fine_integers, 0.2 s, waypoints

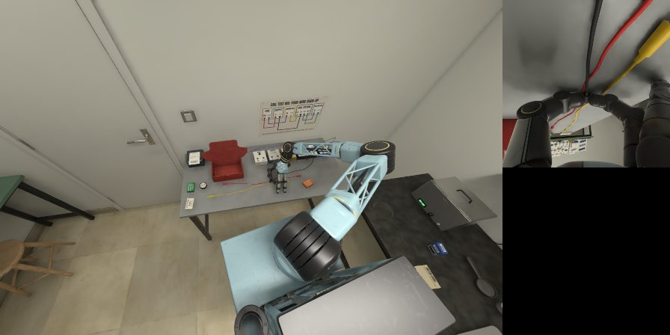R 561 -173 10, -19 49 -85, -98 -18 11, 4, tips 0 -14 159, 30 115 165, 0 13 160, -30 107 170. Camera 9 178 1027, 56 -20 -80, -34 -94 0
56101,-17257,971,-21230,18214,7000,383,0,-1406,15887,3034,11509,16515,0,1307,16050,-3034,10666,17034

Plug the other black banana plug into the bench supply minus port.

56148,-17206,960,-21199,18180,6907,0,0,302,14702,3034,10800,17028,0,-1297,14241,-3034,9954,17479
